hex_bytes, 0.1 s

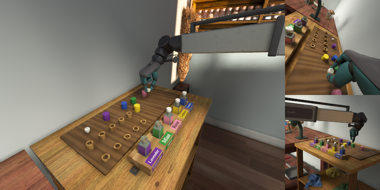R 25 275 601, -1 100 0, -87 -1 -49, 0, tips 15 35 122, 16 63 122, 7 32 71, -8 29 65, -17 31 57. Camera 367, -1 46 89, 100 2 0

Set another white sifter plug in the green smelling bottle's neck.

9158967D380380770FFFB800800800800800800800800800800800800800800800
